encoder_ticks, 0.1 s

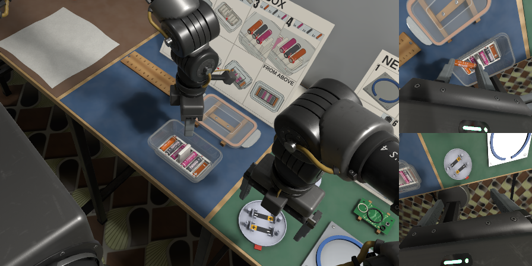R joints 115 35 -114 128 -71 11 -8, 429 -234 181, 0 0 -100, 15 -99 0, 110. L joints 109 3 -128 101 -51 12 -32, 495 69 89, 0 0 -100, -60 -80 0, 49. Torso joints 782. Camera 90 -334 825, 44 39 -81, 74 -66 9
3362,2444,756,3502,1241,2177,1958,110,3284,2083,597,3192,1465,2187,1688,49,782

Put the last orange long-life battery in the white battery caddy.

3361,2444,756,3502,1242,2176,1958,110,3298,2006,587,3174,1499,2208,1487,40,783
